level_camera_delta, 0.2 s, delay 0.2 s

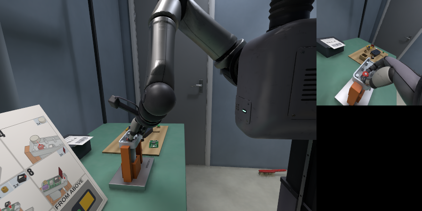R -93 193 429, -50 86 9, 8 -6 100, 4, tips 13 29 104, 13 54 105, 6 38 53, -9 36 47. Base. Camera 329, -1 21 98, 100 4 0

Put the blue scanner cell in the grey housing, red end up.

R500500501500500500502t500498500i500502500m500500500r500500500 B500500500
